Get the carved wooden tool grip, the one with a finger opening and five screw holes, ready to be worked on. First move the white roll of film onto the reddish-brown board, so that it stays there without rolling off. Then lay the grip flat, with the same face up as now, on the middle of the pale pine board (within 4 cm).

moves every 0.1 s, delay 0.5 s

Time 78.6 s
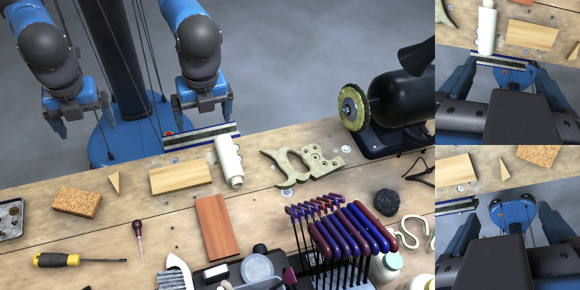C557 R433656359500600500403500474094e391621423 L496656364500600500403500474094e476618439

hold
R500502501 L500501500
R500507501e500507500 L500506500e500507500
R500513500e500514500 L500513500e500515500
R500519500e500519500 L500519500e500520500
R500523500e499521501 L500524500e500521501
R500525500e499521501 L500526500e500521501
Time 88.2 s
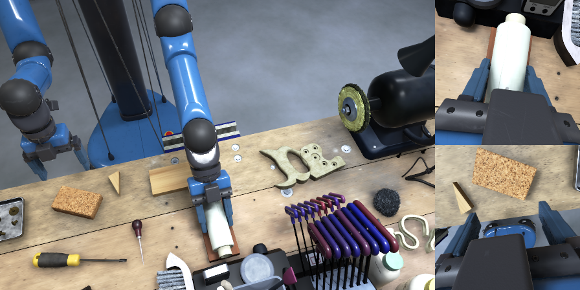C557 R409690351509598480404503474094e376669429 L503703320517577438404500474054e475644433

L500498501
L498491506
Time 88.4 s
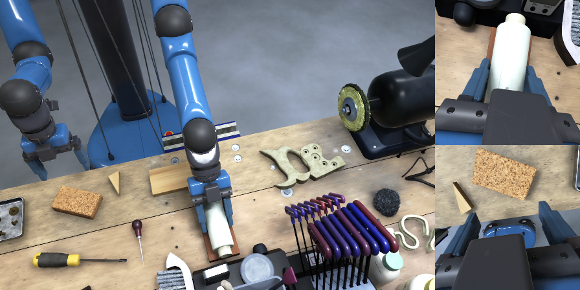C557 R409690351509598480404503474094e376669429 L503703320517577438404500474054e475645434

L496483514
L494475521
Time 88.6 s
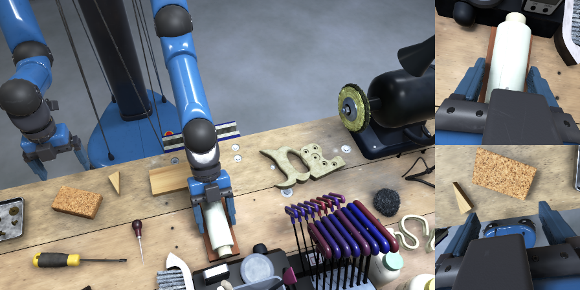C557 R409690351509598480404503474094e376669429 L503703320517577438404500474073e475644433

L493469525
L493470525
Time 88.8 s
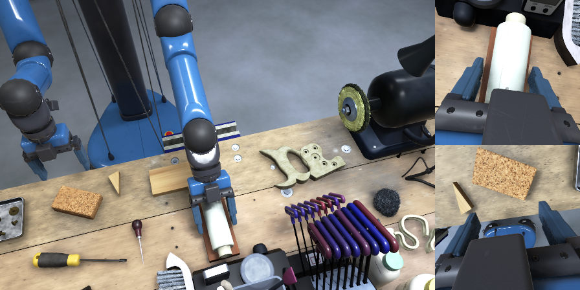C557 R409690351509598480404503474094e376669429 L504703320517577438404500474073e475644433

L494475521
L497485511
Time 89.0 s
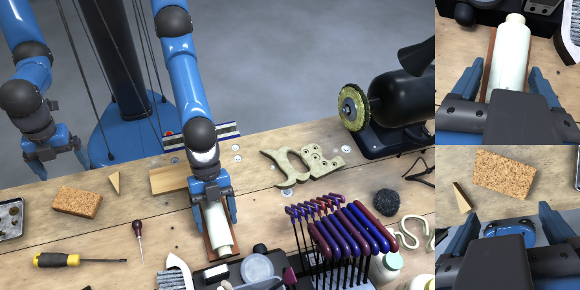C557 R409691351509598480404503474094e376669429 L503702321517577438404500474073e475647435

L499495503
hold
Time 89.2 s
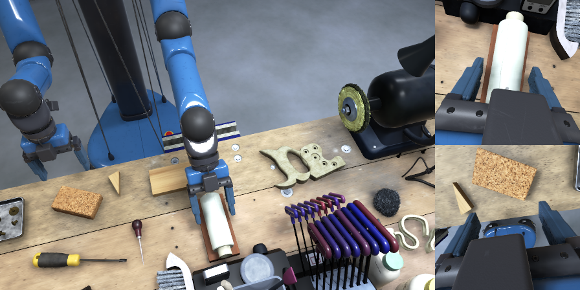C557 R409691351509598480404503474094e376669429 L502696326517577438404500474073e473655440

hold
L510501506501499500483
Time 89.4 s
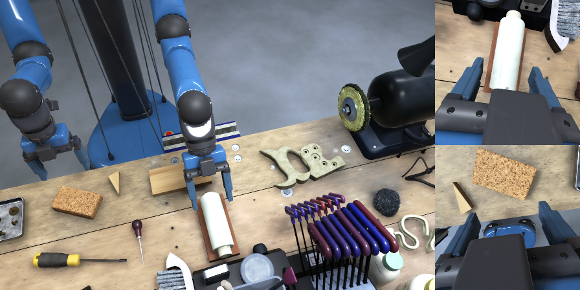C557 R409690351509598480404503474094e376669429 L500689332517576438404500474073e472660444

L521502513503498501500
L530503519505496502500
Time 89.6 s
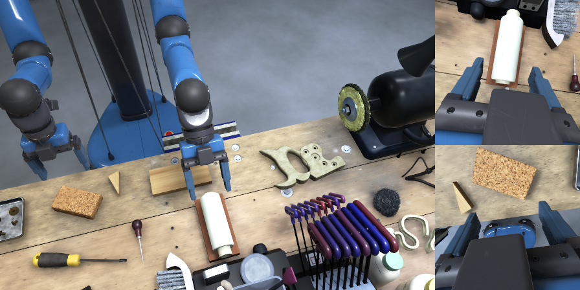C557 R409690351509598480404503474094e376669429 L500686335517576438404500474073e472662446

L537504523507494503500
L542505527509492504500
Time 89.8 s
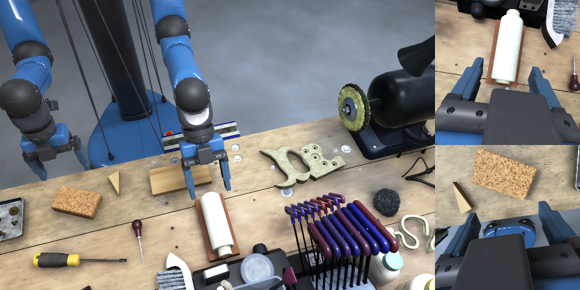C557 R409690351509598480404503474094e376669429 L500686335517577438404500474073e472662446

L544505528510491504500
L544505529511491505500
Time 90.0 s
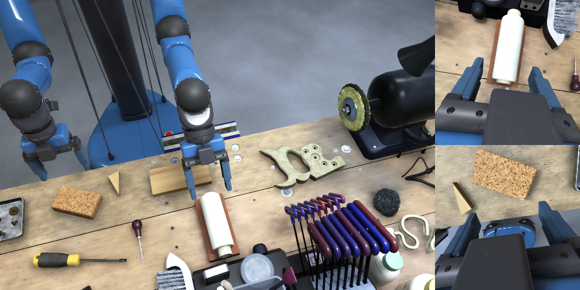C557 R409690351509598480404503474094e376669429 L501686335517577439404500473073e473662446

L544505529511491505500
L542504528510492504500
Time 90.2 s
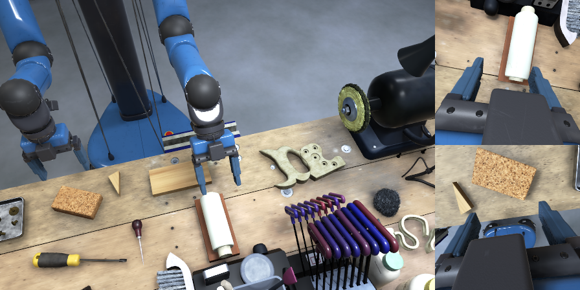C557 R409690351509598480404503474094e376669429 L508687339518579442404500470071e475662447

L539505526508494503500
L533506521505496502500
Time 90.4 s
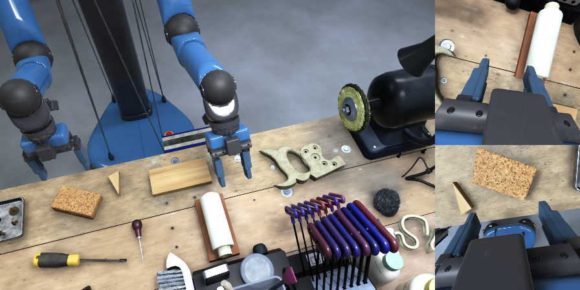C557 R409690351509598480404503474094e376669429 L517688345518584448406499465056e480661448

L527507517503497501500
L518508511
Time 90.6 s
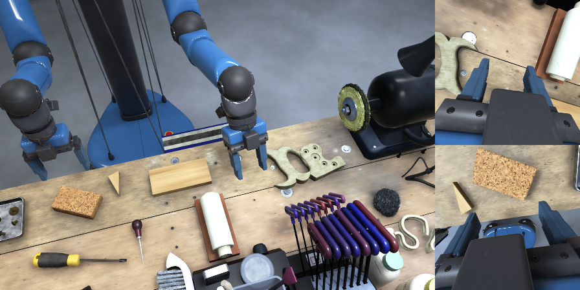C557 R409690351509598480404503474094e376669429 L527689352518588457409499458056e485659448

L510509506
L504506503
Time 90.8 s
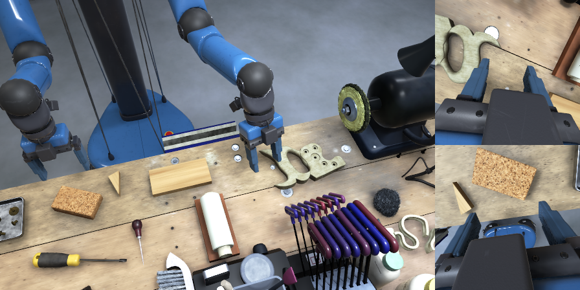C557 R409690351509598480404503474094e376669429 L536690358518592465412499453056e490656447

L501502501
hold
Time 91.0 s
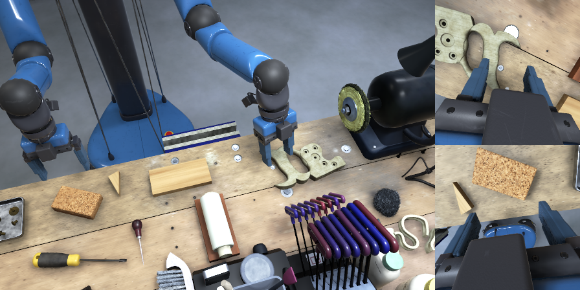C557 R409690351509598480404503474094e376669429 L544692363517594469414499450056e494654448

hold
L501506499
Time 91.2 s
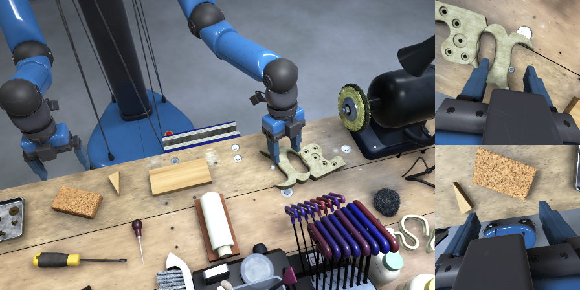C557 R409690351509598480404503474094e376669429 L549694365517594470414499449056e496654449

L502513496
L503519494
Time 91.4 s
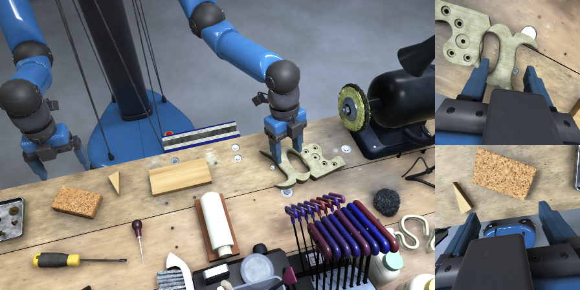C557 R409690351509598480404503474094e376669429 L550695366517594471414500449056e496654449

L504522493
L504520494
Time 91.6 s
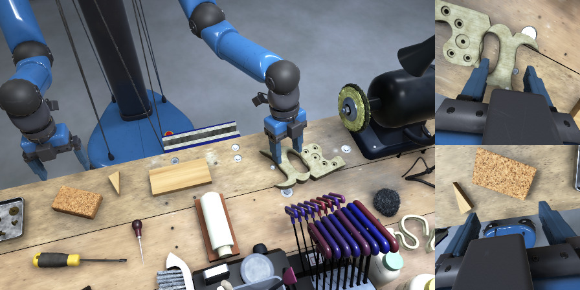C557 R409690351509598480404503474094e376669429 L550695366517594471414500449056e496654449

L503515496
L502510497
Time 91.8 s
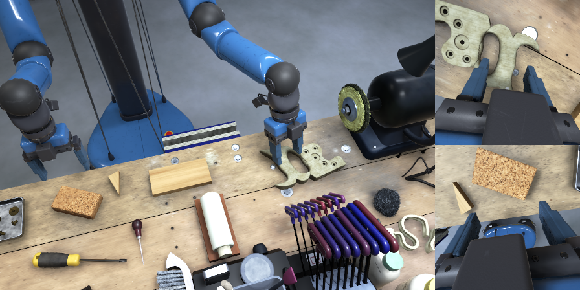C557 R409690351509598480404503474094e376669429 L550697366517594471414500449056e496654449

L501506498
hold
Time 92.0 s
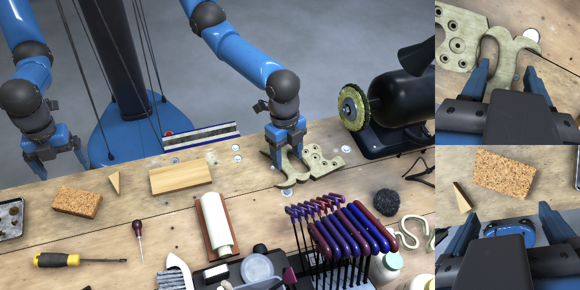C557 R409690351509598480404503474094e376669429 L551702364517594471414500449056e497652449

hold
hold
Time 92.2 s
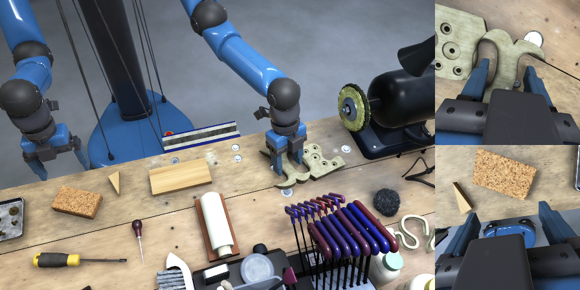C557 R409690351509598480404503474094e376669429 L552707363517594471414500449056e498650447

L500500500
hold
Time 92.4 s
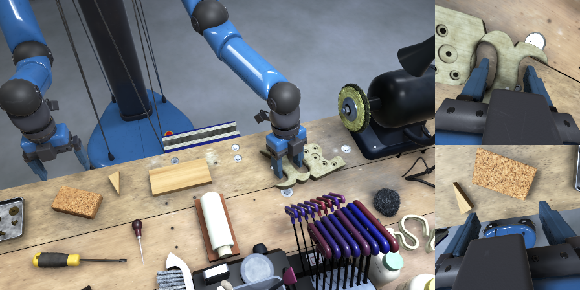C557 R409690351509598480404503474094e376669429 L552708362517594471414500449056e498649447

hold
L500499500500500500460
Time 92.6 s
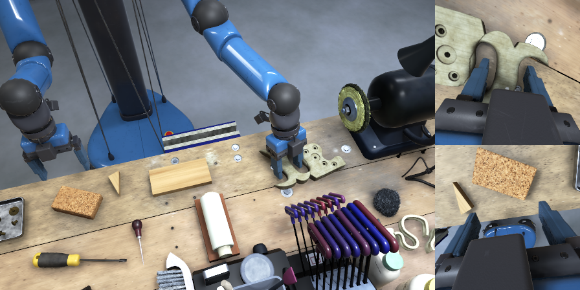C557 R409690351509598480404503474094e376669429 L552709362517594470414500449056e498649446

L500499500500500500460
L500500501500500500460
hold
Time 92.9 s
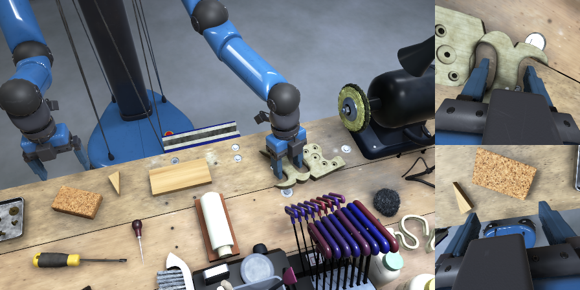C557 R409690351509598480404503474094e376669429 L552709362517594471414500449056e498649446

L500500500500500500460
L500499500
L499498500
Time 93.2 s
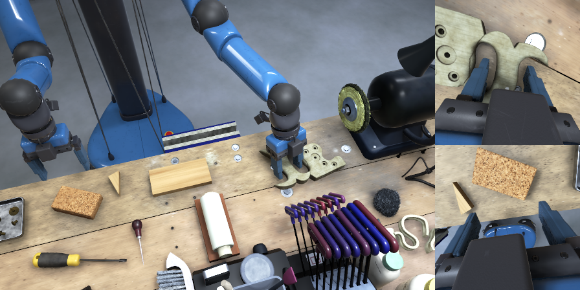C557 R409690351509598480404503474094e376669429 L552709362517594471414500449056e498648446

L498490500
L494481501
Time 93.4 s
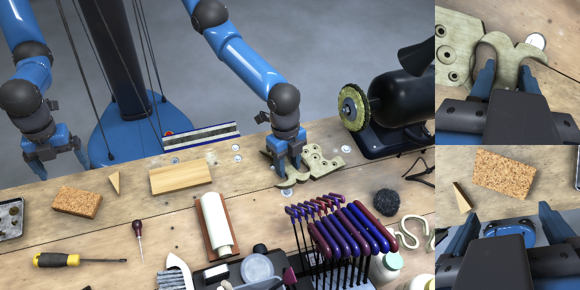C557 R409690351509598480404503474094e376669429 L552709362517594471414500449037e498649446

L483475504500499499500
L470473507500498499500
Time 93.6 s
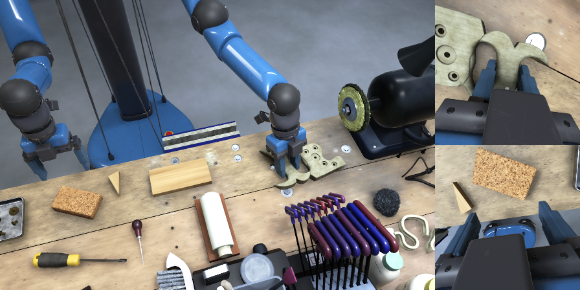C557 R409690351509598480404503474094e376669429 L552709362517594471414500448037e498649446

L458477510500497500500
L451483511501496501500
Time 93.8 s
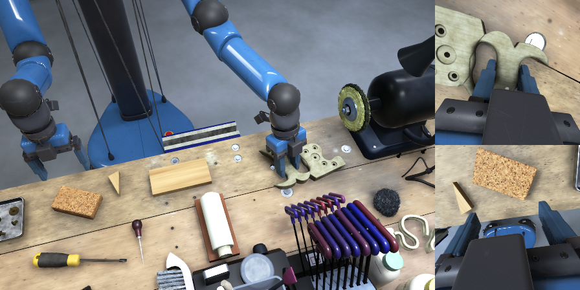C557 R409690351509598480404503474094e376669429 L552709362517594471414500449037e498649446

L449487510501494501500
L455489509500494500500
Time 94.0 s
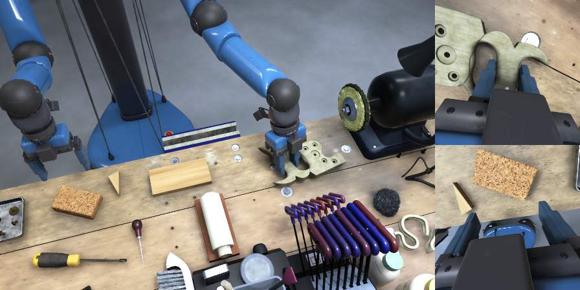C557 R409691351509598480404503474094e376669429 L550704362517594471414500448037e497650447

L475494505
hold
